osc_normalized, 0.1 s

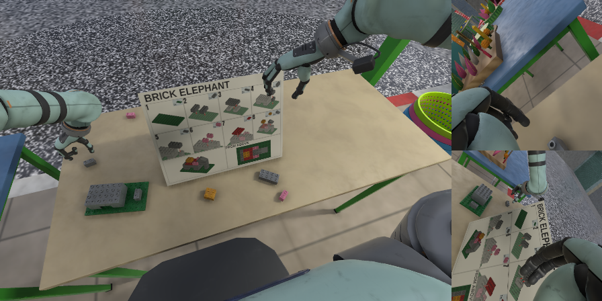R 419 -261 314, 0 0 -100, 51 86 0, 44, tips 12 11 104, 18 67 105, 3 67 105. L 572 313 66, -1 0 -100, 20 -98 0, 33, tips 12 -8 104, 12 -70 105, 5 -37 62. Base. Camera 116 -23 604, 53 -18 -83, -29 -96 3

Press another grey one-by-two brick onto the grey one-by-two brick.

[0.000, 0.000, 0.000, 0.000, 0.000, 0.000, -0.09, 0.000, 0.000, 0.000, 0.000, 0.000, 0.000, 0.000, 0.000, 0.000, 0.002, 0.003, -0.096, 0.010, -0.016, 0.017, 0.19, 0.000, 0.000, 0.000, 0.000, 0.000, 0.000, 0.000, 0.000, 0.000, 0.000, 0.000, 0.000]
